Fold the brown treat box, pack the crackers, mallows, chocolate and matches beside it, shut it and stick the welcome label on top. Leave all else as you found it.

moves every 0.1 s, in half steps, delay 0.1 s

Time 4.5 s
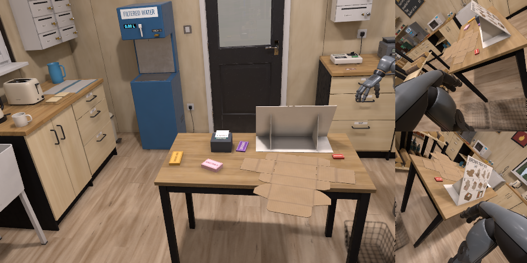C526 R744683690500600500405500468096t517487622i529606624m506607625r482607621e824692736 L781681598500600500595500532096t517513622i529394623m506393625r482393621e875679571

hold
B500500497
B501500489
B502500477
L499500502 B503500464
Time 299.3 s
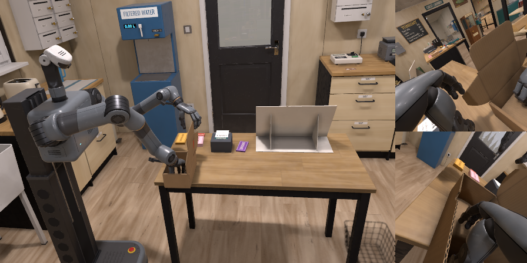C526 R454728582500600499538501593069t516503623i527589625m506587624r484590621e415606523 L475682636508597476410517540055t517489624i527418625m506418625r484418621e371678674

L530562486499484502500
L502560494
L466542500500500500500
L439518501
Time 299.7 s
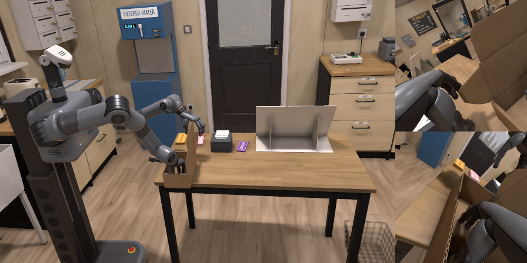C526 R454728582500600499538501593069t516503623i527589625m506587624r484590621e415606523 L478694633509596475406517530055t517489624i527418625m506418625r484417621e371682670

L431506492
L437504479
L448504462499500502500
L460502448497500500500
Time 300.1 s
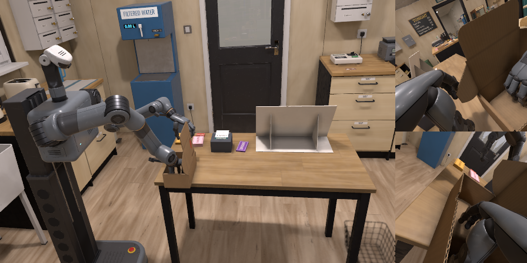C526 R454728582500600499538501593069t516503623i527589625m506587624r484590621e415606522 L464695630510596475406517530055t517489624i527417625m506418625r484417621e357684671

L479502438496496492500
L498502433496492483500i500501499
L518504437494490479500
L533504442494490479500
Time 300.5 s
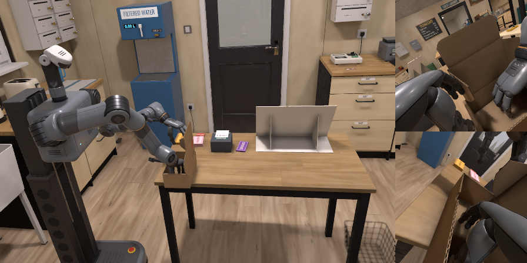C526 R454728582500600499538501593069t516503623i527589625m506587624r484590621e415606522 L460695617519594473407526525054t517489624i527419624m506418625r484417621e350689665

L547508450495490481500i500498500
L553510458495492481500
L554514470496494486500i500497501
L551516480498496490500
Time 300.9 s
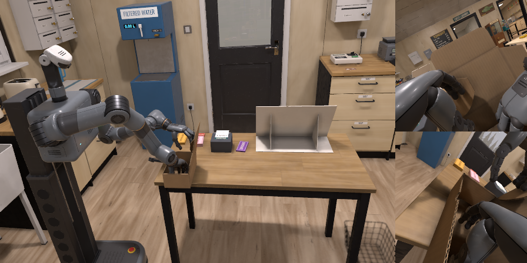C526 R454728582500600499538501593069t516503623i527589625m506587624r484590621e415606523 L469696607535589472410540517054t517489624i527418624m506419624r484417621e352694654

L541516488499498494500m500498500
L525512495m500497501
L489502504502502504500m500497501
L452490517502504510500i500498500
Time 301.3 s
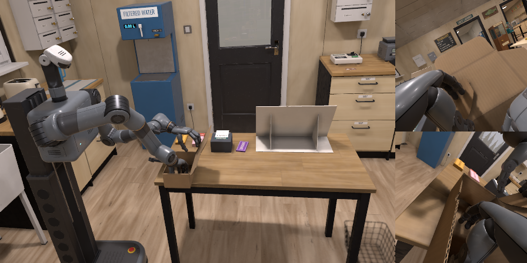C526 R454728582500600499538501593069t516503623i527589625m506587624r484590621e415606523 L476697605539588472411544515054t517489624i527419625m506419624r484417621e356696650

L428490546504508517500m500497500e451482550
L424496575505512522500m500499500
L454496599505514528500m500501500
L487492606508514530500
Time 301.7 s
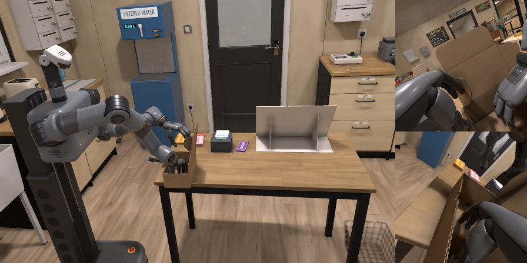C526 R454728582500600499538501593069t516503623i527589625m506587624r484590621e415606523 L460695616526593472408532522056t517489624i527417625m506416625r484418621e347692659

L502492569506510521500
L505496525
hold
hold
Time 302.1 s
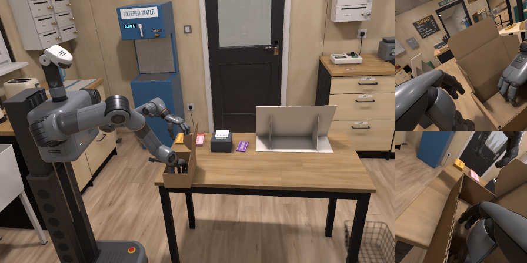C526 R454728582500600499538501593069t516503623i527589625m506587624r484590621e415606522 L458693629513596474406521528055t517489624i527417625m506417625r484417621e349684671

L504504501
L504504501
L490504502503502503500t500506500i501495500m500494500r499494500
L468506507507504504500t500507500i501493500m500493500r499492500
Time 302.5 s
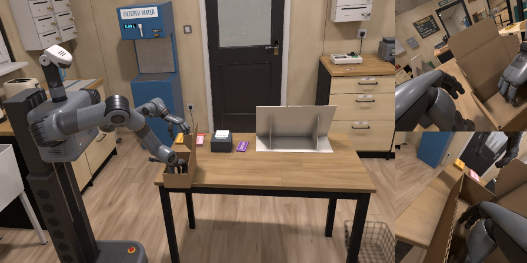C526 R454728582500600499538501593069t516503623i527589625m506587624r484590621e415606522 L458693629513596474406521528055t517489624i527417625m506417625r484417621e349684671

L449508502510506506500
L437510489514508509500
R493522496 L442510473515508507500
R493508496 L460510461510506506500t500501500
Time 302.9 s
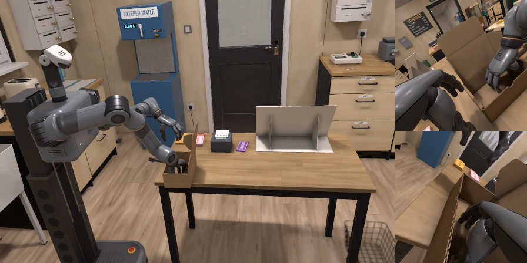C526 R454728582500600499538501593069t516503623i527589625m506587624r484590621e415606522 L446695628508598483407514534069t517496624i527411625m506411625r484410621e342682674

R494496501 L479506466505504504500
R496488507 L492502485
R499464507t500499500m500501500
R500436503
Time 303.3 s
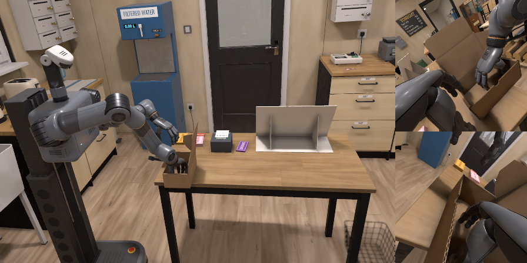C526 R454726582499600499537502593069t517504624i527590625m506590625r484590621e415604523 L441696622506599486408510537070t517497624i527410625m506410625r484410621e340682674

R503418497 L502502486504502501500
R502416494 L506506455510504503500
R500424482501498498500 L511510431515506507500
R496434461507498498500 L518514416518508507500e593516479
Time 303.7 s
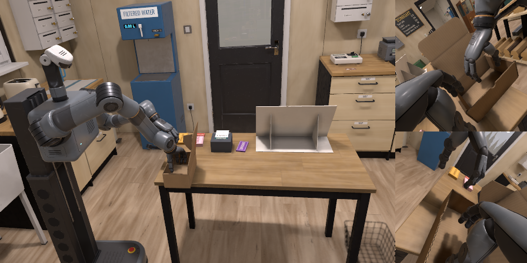C526 R454709582499600499537502593070t517503624i527590625m506590625r484590621e411592519 L442697616503600491408507539070t517497624i527410625m506410625r484410621e344682674

R493450440512500495500 L537516421515510507500
R489468423516500493500 L563516440510508506500
R487478416518500494500 L571512465506506505500
R486482413518500494500 L561510480502506504500
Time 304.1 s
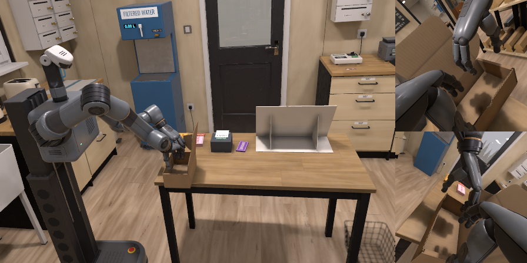C526 R452699568504600508537491593070t517503624i527590625m506590625r484590621e406586500 L452700602498600501411498545070t517497624i527410625m506410625r484410621e366685668

R485482415518500494500 L539506491
R484480416518500494500e422578357
R487480419516500493500
R491484433512500495500
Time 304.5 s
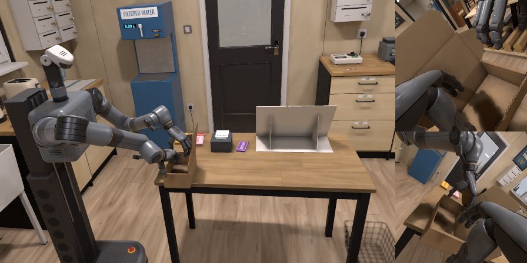C526 R449694551508597522536476590070t517503624i527590625m506590625r484590621e393598468 L459701600496600501412496547070t517497624i527410625m506410625r484410621e375684665

R494492454508500496500
R498498480
hold
hold
